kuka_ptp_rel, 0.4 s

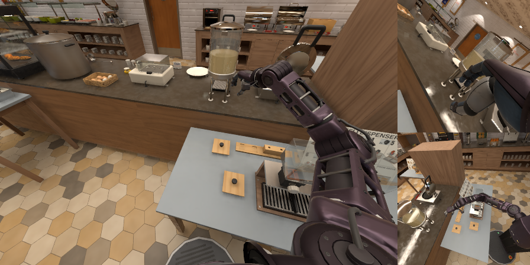R joints 63 60 -40 94 56 -58 23, 620 -321 427, 40 5 -91, 91 6 40, 40, tips 12 13 104, 20 65 106, 5 66 106, -9 34 56, -18 33 50. Torso joints 731. Base. Head -14 46. Camera 131 -23 714, 67 -17 -72, -25 -97 0

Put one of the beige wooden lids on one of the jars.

PTP_REL {A1 0.02, A2 -0.07, A3 -0.02, A4 -0.15, A5 0.02, A6 0.03, A7 -0.10}
SET_base({forward 4.4, left 0.1, turn_left 2.41})
